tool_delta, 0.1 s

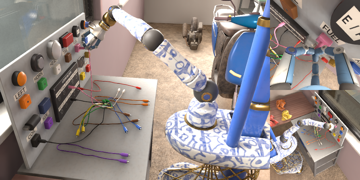R -271 466 1228, -67 72 -17, -18 7 98, 0, tips 0 -8 133, 6 3 130, -7 6 134. Base. Camera 742, 0 51 86, 100 -1 0

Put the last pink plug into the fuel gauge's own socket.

R497499499500500500500t500513490i488494490m516489485 B500500500
